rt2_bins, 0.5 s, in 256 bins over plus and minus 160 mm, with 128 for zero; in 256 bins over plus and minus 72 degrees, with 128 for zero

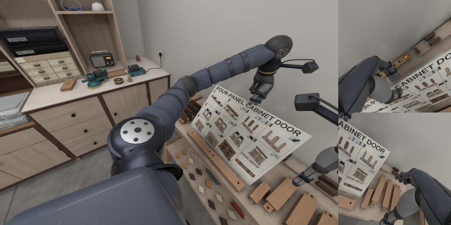R 439 48 300, 0 0 -100, 100 0 0, 96, tips 15 -12 123, 21 106 124, 4 106 125, -13 107 122, -28 104 102. L 592 319 273, -33 -5 -94, -93 -14 33, 24, tips 15 -28 124, 24 -66 125, 6 -66 125, -10 -40 66, -21 -39 60. Base. Head 68 42. Camera 82 77 583, 28 69 -67, 93 -37 0

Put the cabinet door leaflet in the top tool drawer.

0 128 128 128 128 128 128 0 128 128 128 128 128 128 128 128 128 128 128 128 128 128 128 121 127 114 128 128 128 232 128 124 127 128 131 127 128 130 127 128 128 127 127 128 127 128 128 128 128 128
